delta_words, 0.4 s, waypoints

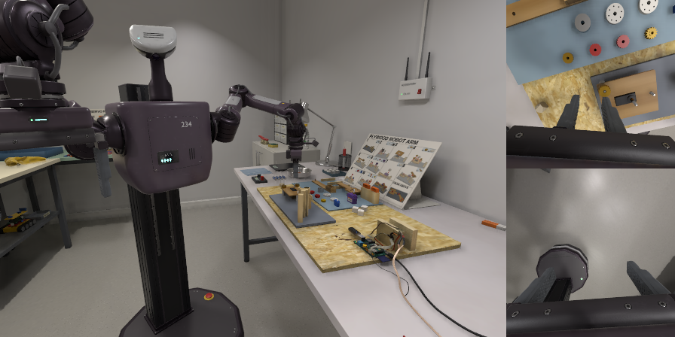R -275 111 321, 0 100 0, -73 0 -68, 110. L 190 299 1117, 0 100 0, -14 0 -99, 34. Base. Camera 410, -1 23 97, 100 3 0

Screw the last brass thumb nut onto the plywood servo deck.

R right 0 L right 27 down 4 away 17 ccw 46 B500500500
